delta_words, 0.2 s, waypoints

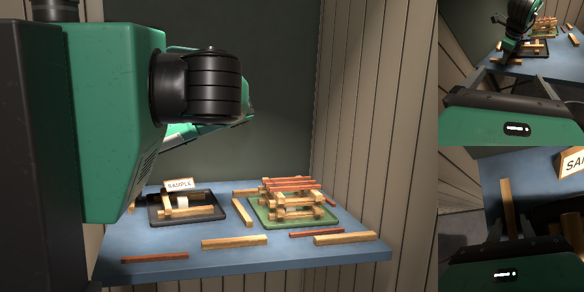R -305 487 1171, -8 89 44, 98 0 18, 40. L -474 398 1029, 83 24 50, 43 30 -85, 110. Base. Camera 510, 0 25 97, 100 0 0

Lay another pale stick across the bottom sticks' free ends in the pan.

R down 2 away 1 tipaway 0 close 40 L right 0 tipaway 0 B500500500
